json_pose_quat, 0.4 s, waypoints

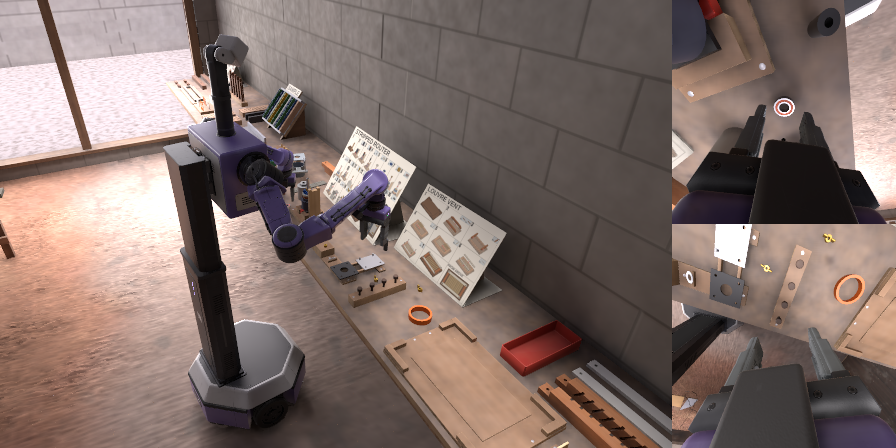R 331 -500 253, 0 0 -100, 42 -91 0, 64. L 393 253 48, 0 0 -100, -81 59 0, 48. Base. Camera -500 -1548 1131, 46 71 -52, 84 -55 -1
{"right": {"position": [0.331, -0.500, 0.253], "rotation": [0.002, 0.977, 0.212, -0.001], "gripper": 0.064}, "left": {"position": [0.393, 0.253, 0.048], "rotation": [0.001, -0.453, 0.891, -0.002], "gripper": 0.048}, "base": [0.000, 0.000, 0.000]}

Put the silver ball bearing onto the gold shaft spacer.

{"left": {"position": [0.392, 0.253, 0.015], "rotation": [0.002, -0.453, 0.891, -0.002]}}
